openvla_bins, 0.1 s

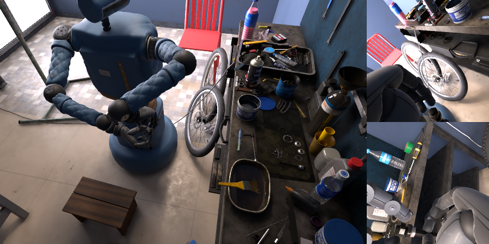R -134 59 984, 97 -20 13, 22 95 -23, 0, tips 18 36 108, 24 52 109, 6 45 63, -14 43 56. L -140 27 943, 0 65 76, -52 65 -56, 24, tips 17 -27 123, 25 -67 125, 6 -67 125, -13 -40 67. Camera 876, 0 -65 -76

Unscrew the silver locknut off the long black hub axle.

128 128 128 128 128 128 0 128 128 128 128 128 128 128 128 128 128 128 128 128 128 128 128 128 128 53 128 126 129 128 132 128 128 131 128 128 128 128
